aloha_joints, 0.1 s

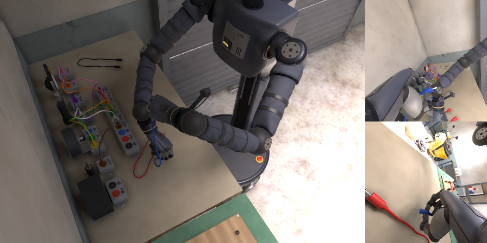R joints 53 13 -64 71 81 -56 -86, 572 71 23, 41 20 -89, -44 90 0, 1, tips 18 34 106, 19 57 108, 7 43 65, -9 41 57, -21 40 52. L joints 61 23 -23 85 95 -92 -16, 540 70 342, -23 -43 -87, -34 87 -34, 1, tips 18 -34 106, 18 -56 108, 7 -45 62, -10 -43 56, -22 -42 51. Torso joints 760. Base. Camera 917 617 1214, -37 -43 -82, -76 65 0
[1.066, 0.395, -0.409, 1.492, 1.664, -1.603, -0.272, 0.01, 0.018, -0.034, 0.106, 0.018, -0.056, 0.108, 0.007, -0.045, 0.062, -0.010, -0.043, 0.056, -0.022, -0.042, 0.051, 0.920, 0.220, -1.115, 1.231, 1.409, -0.985, -1.494, 0.01, 0.018, 0.034, 0.106, 0.019, 0.057, 0.108, 0.007, 0.043, 0.065, -0.009, 0.041, 0.057, -0.021, 0.040, 0.052, 0.760, 0.000, 0.000, 0.000]

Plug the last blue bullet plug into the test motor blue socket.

[1.013, 0.443, -0.413, 1.595, 1.614, -1.578, -0.283, 0.00, 0.018, -0.041, 0.103, 0.020, -0.049, 0.104, 0.007, -0.045, 0.062, -0.011, -0.042, 0.056, -0.022, -0.042, 0.051, 0.946, 0.265, -1.108, 1.348, 1.358, -0.995, -1.363, 0.00, 0.019, 0.041, 0.102, 0.020, 0.048, 0.103, 0.007, 0.043, 0.064, -0.010, 0.042, 0.056, -0.021, 0.041, 0.052, 0.760, 0.000, 0.000, 0.000]
